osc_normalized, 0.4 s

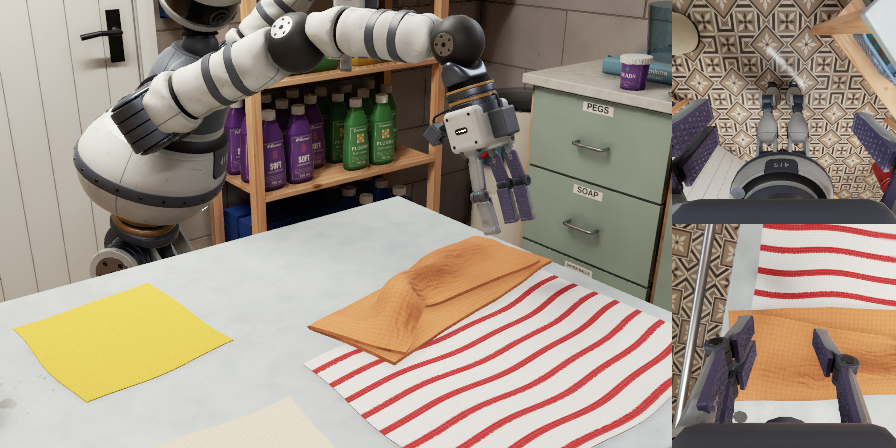R 606 -433 83, 31 -24 -92, -56 -83 3, 56. L 344 -8 196, 0 0 -100, 0 -100 0, 120. Camera 543 -1384 451, -15 91 -38, 99 16 -1

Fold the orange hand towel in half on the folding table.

[0.091, 0.151, -0.190, 0.097, -0.064, -0.249, 0.07, 0.000, 0.000, 0.000, 0.000, 0.000, 0.000, -1.00]
